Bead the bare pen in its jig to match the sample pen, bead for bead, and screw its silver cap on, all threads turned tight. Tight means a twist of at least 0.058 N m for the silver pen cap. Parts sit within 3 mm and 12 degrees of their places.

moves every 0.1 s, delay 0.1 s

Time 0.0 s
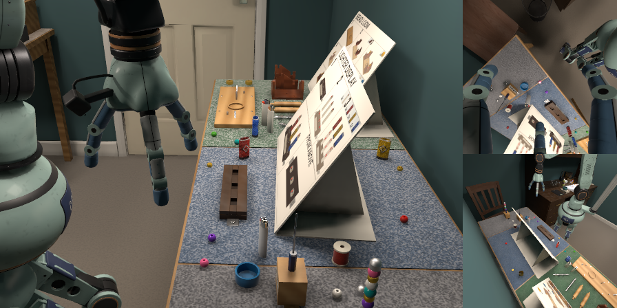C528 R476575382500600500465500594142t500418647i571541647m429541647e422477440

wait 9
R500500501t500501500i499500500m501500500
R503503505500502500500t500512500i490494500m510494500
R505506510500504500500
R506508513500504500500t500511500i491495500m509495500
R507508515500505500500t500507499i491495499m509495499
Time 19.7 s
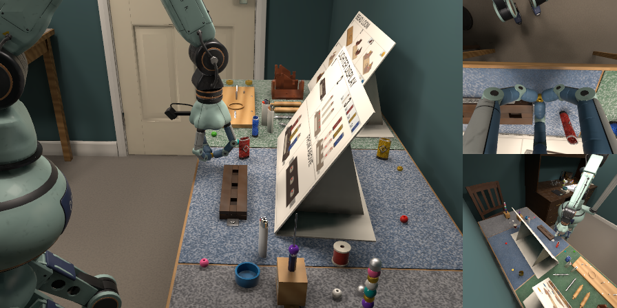C528 R491628485500600500550500586009t500487632i511506632m489506632e448492472

R516475455
R517478452
R517481452
R518481451
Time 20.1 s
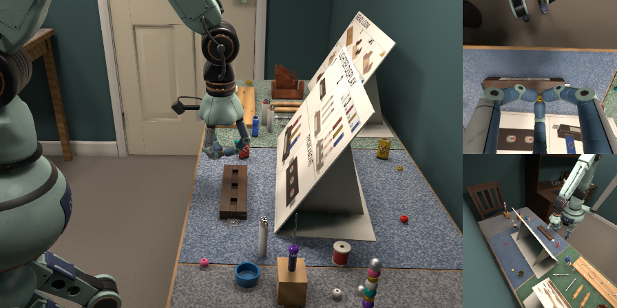C528 R499617465500600501550499586009t500487632i511506632m489506632e444487462

R518481452
R517482452
R517482451
R518482451
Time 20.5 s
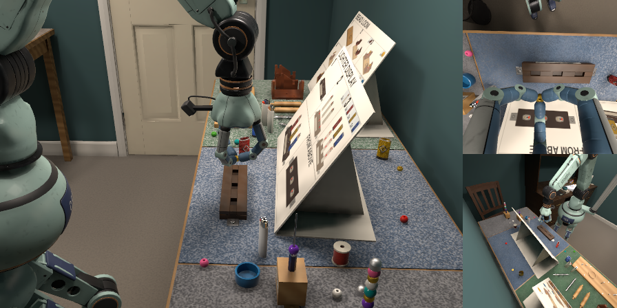C528 R506609444500600501550499586009t500487632i511506632m489506632e444487454

R518481452
R518481452
R517482452
R517482451
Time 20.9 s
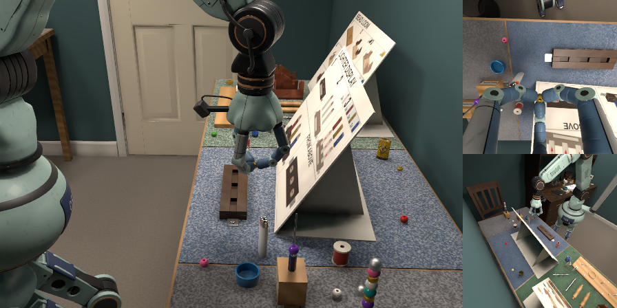C528 R514601423500600501550499586009t500487632i511506632m489506632e446488446

R518482451
R518482451
R517484452
R516488456
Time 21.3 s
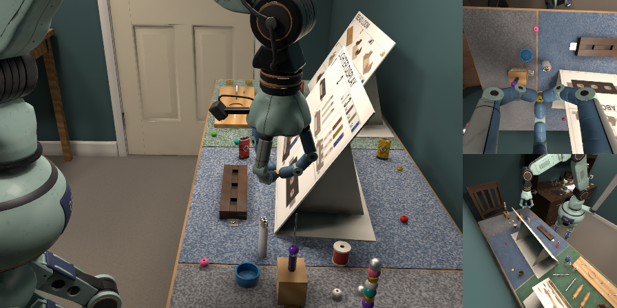C528 R522593402499600501550499586009t500487632i511506632m489506632e451493436

R514495462
R511503472
R506508484
R502509494
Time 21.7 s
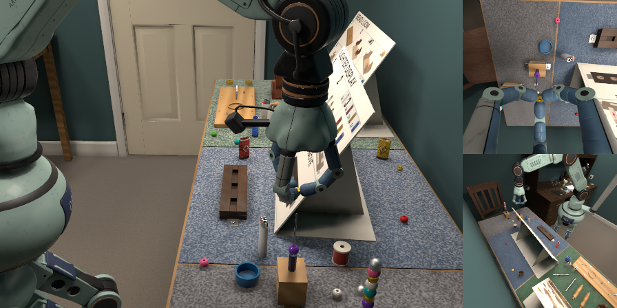C528 R528592387499600501550500586009t500487632i511506632m489506632e456501428

R500506499i497498498m504497497
hold
R500500500
hold
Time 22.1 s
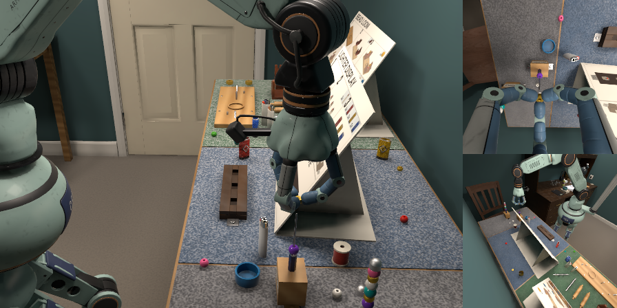C528 R528594386500600500550500586009t500487632i511506632m489506632e457502426

hold
hold
hold
R500507500
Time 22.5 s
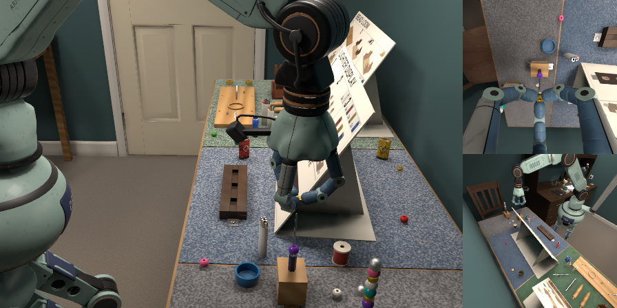C528 R528594386500600500550500586008t500487632i511506632m489506632e457502427

R500513500
R500512500
R500509499
R500509500
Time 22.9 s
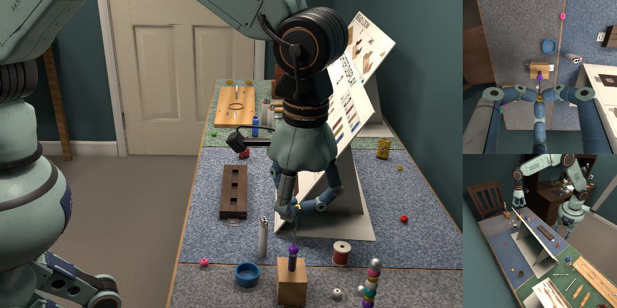C528 R528598386500600500550500586008t500487632i511505632m489506632e458503426

R500511500
R500518500
R500525500
R500526500
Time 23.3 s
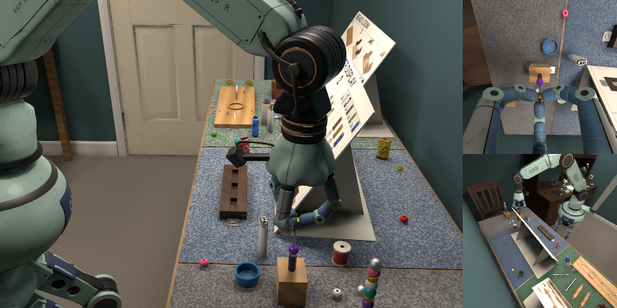C528 R528606386500600500550500586008t500487632i511505632m489506632e460506425

R500524500
R500516500
R500510500
hold
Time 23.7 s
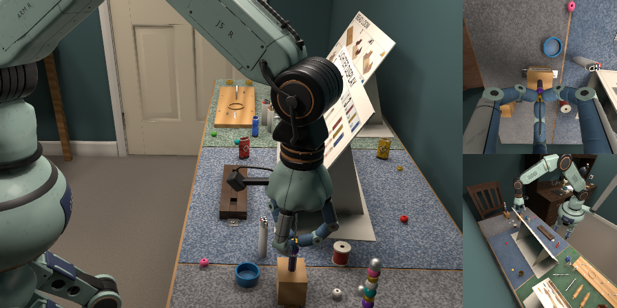C528 R528614386500600500550500586008t500487632i511505632m489506632e462509424

hold
hold
hold
Rt500501499i498499499m502499499
Rt500500499i499500500m501500500
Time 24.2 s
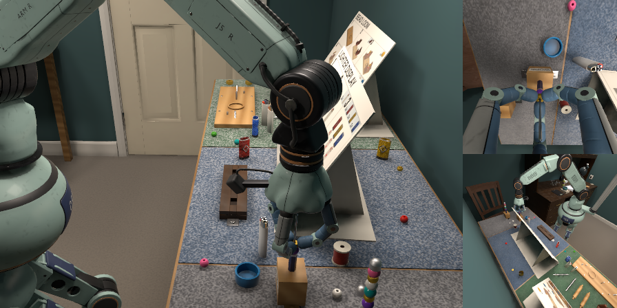C528 R528614386500600500550500586008t500487632i511505632m489506631e462509424

Rt500498500i502501500m498501500
Rt500496500i504502500m496502500
Rt500495501i504503500m496502500
Rt500496500i504502500
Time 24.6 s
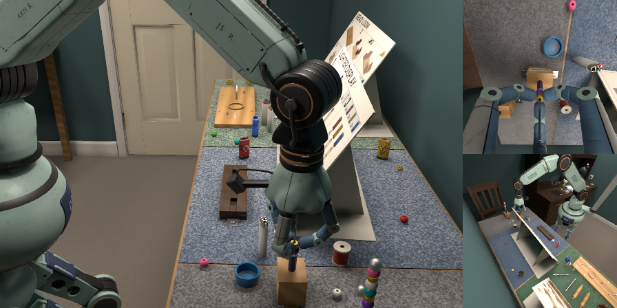C528 R528614386500600500550500586014t500484632i513507632m487507631e462509424

Ri503502500m497502500
Rt500499500m498502500
Ri501501501m498501501
Rt500499501m499501501
hold
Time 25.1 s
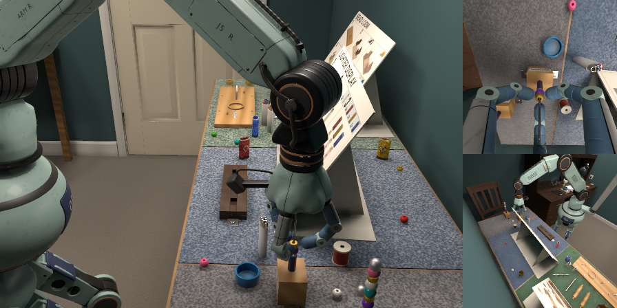C528 R528614386500600500550500586022t500481632i517509633m483509632e462509424

hold
R500493500
R500483500
R500472500
R500465500
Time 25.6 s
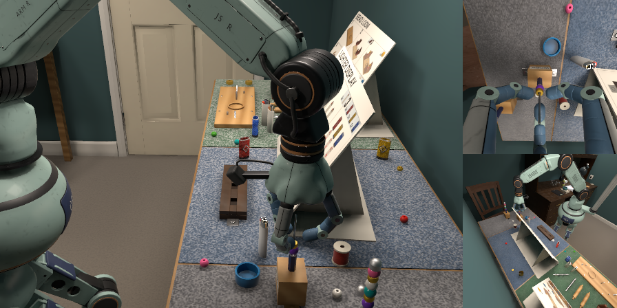C528 R528609386500600500550500586023t500480633i517509633m483510632e461508425

R500464501
R498469504
R495478516
R492488529
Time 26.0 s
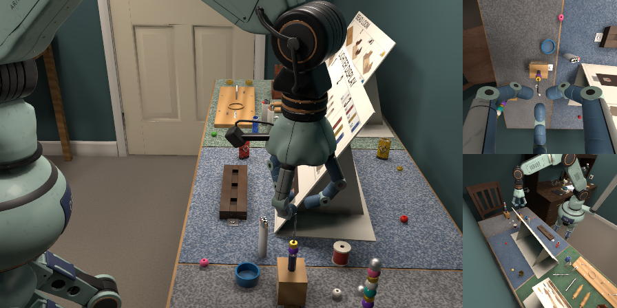C528 R527595388500600500551500586023t500480633i517509633m483510632e457502427

R489496540
R487502547
R487507550
R487509551
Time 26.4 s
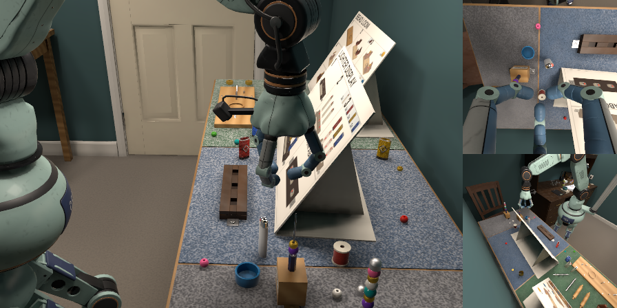C528 R522594406500600500550500586023t500480633i517509633m483510632e451494436

R486510551
R486510551
R488510550
R489510551
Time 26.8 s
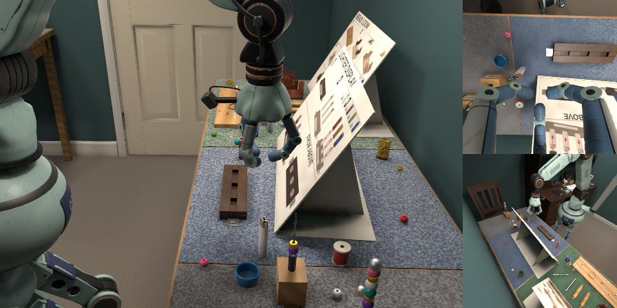C528 R516598428500600500550500586023t500480633i517509633m483510632e446489446

R490510550
R490510551
R491510551
R492510552
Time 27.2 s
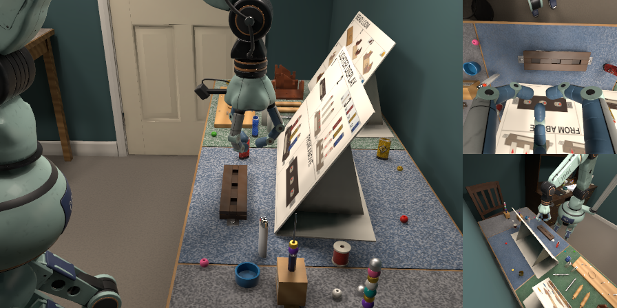C528 R512603450500600500550500586023t500480633i517509633m483510632e443486454

R494510552
R495510552
R496511552
R497511552
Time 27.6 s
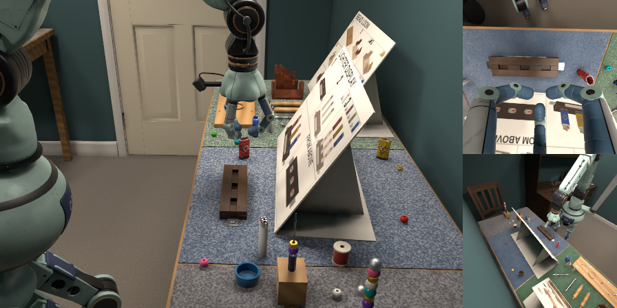C528 R509607473500600499550501586023t500480633i517509633m483510632e444487462

R498510552
R499510552
R499511552
R499512551
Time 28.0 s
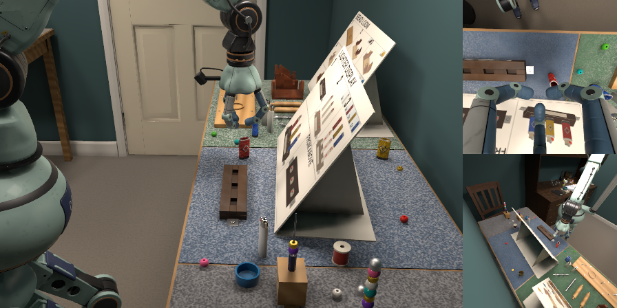C528 R508612496500600499550501586023t500480633i517509633m483510632e446491471

R499515549
R499518545
R499520534
R498521524
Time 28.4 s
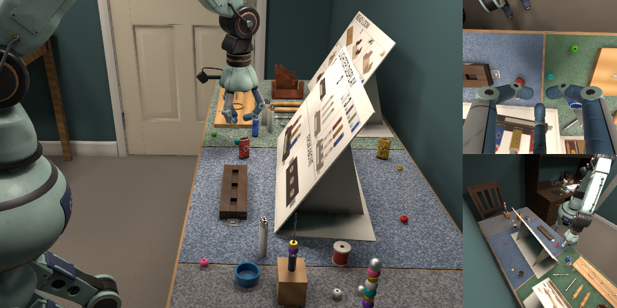C528 R507619516500600499550501586023t500480633i517509633m483510632e450498482

R498517512
R499512504
R500506501
hold
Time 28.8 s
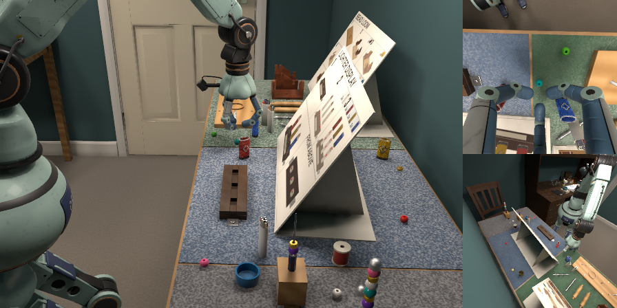C528 R506625521500600500550500586023t500480633i517509633m483510632e453503486

hold
hold
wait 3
R500506499
R500513499
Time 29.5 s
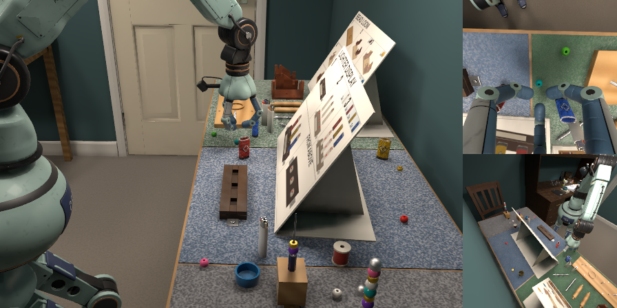C528 R506626521500600500550500586023t500480633i517509633m483510632e453503487

R500520499
R500523499
R500520499
R500515500
